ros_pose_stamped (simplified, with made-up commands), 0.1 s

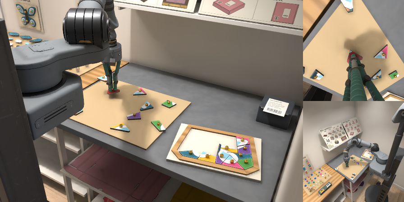R 553 162 53, 1 0 -100, 100 -2 1, 11. Base. Camera -350 -589 666, 74 45 -50, 52 -85 1
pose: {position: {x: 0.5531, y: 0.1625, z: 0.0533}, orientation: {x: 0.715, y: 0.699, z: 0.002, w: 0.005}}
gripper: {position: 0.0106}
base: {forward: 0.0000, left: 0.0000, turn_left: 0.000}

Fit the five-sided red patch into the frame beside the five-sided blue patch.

pose: {position: {x: 0.5441, y: 0.1361, z: 0.0773}, orientation: {x: 0.768, y: 0.641, z: 0.001, w: 0.000}}
gripper: {position: 0.0000}
